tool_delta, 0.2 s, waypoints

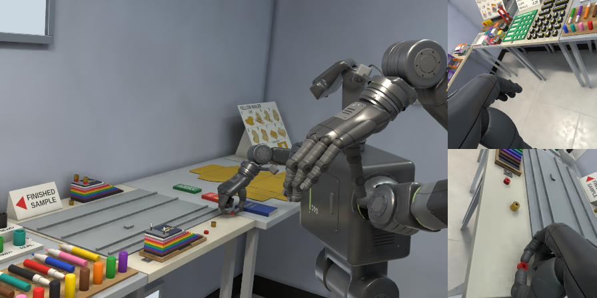R 76 550 1724, 0 100 -1, -82 0 -58, 2, tips 17 34 106, 18 58 107, 6 44 69, -10 40 61, -21 39 55. L 171 201 794, 0 100 0, 95 0 31, 96, tips 15 12 123, 21 -106 124, 4 -106 125, -13 -107 122, -28 -104 102. Base. Camera 556, 2 19 98, 100 -10 0

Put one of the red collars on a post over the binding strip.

R491530470500500500498t500503499i501496499m500500497r500500498l500501498 L500500500500500500500 B500500500
